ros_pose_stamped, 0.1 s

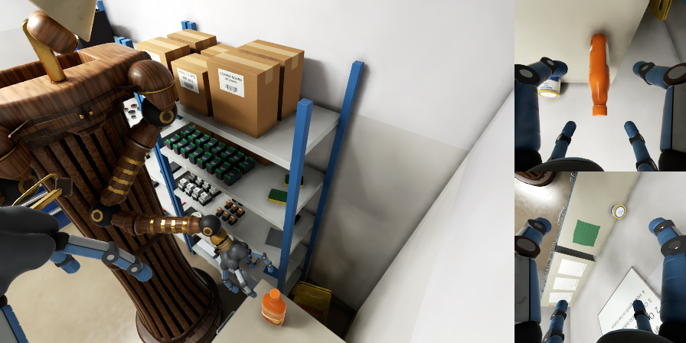R 619 -281 873, 29 1 -96, 90 -34 27, 195, tips 0 -110 179, 109 0 179, 0 109 179, -109 0 179. L 597 141 245, 65 5 -76, -59 66 -46, 143, tips 0 82 179, 81 0 179, 0 -81 179, -81 0 179. Camera 909 -215 1265, -46 57 -68, 78 62 0
right_pose: {position: {x: 0.6191, y: -0.2814, z: 0.8733}, orientation: {x: 0.810, y: 0.567, z: 0.122, w: 0.080}}
right_gripper: {position: 0.1954}
right_thumb: {thumb_x: 0.0000, thumb_y: -0.1096, thumb_z: 0.1789}
right_index: {index_x: 0.1094, index_y: 0.0000, index_z: 0.1790}
right_middle: {middle_x: 0.0000, middle_y: 0.1094, middle_z: 0.1790}
right_ring: {ring_x: -0.1094, ring_y: 0.0000, ring_z: 0.1790}
left_pose: {position: {x: 0.5971, y: 0.1405, z: 0.2447}, orientation: {x: -0.392, y: 0.851, z: -0.120, w: 0.329}}
left_gripper: {position: 0.1433}
left_thumb: {thumb_x: 0.0000, thumb_y: 0.0815, thumb_z: 0.1790}
left_index: {index_x: 0.0814, index_y: 0.0000, index_z: 0.1792}
left_middle: {middle_x: 0.0000, middle_y: -0.0814, middle_z: 0.1792}
left_ring: {ring_x: -0.0814, ring_y: 0.0000, ring_z: 0.1792}

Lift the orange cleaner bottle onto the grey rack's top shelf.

right_pose: {position: {x: 0.6188, y: -0.2809, z: 0.8735}, orientation: {x: 0.810, y: 0.567, z: 0.122, w: 0.080}}
left_pose: {position: {x: 0.6103, y: 0.1400, z: 0.2302}, orientation: {x: -0.391, y: 0.851, z: -0.119, w: 0.329}}
left_gripper: {position: 0.1248}
left_thumb: {thumb_x: 0.0000, thumb_y: 0.0695, thumb_z: 0.1790}
left_index: {index_x: 0.0704, index_y: 0.0000, index_z: 0.1792}
left_middle: {middle_x: 0.0000, middle_y: -0.0704, middle_z: 0.1792}
left_ring: {ring_x: -0.0704, ring_y: 0.0000, ring_z: 0.1792}
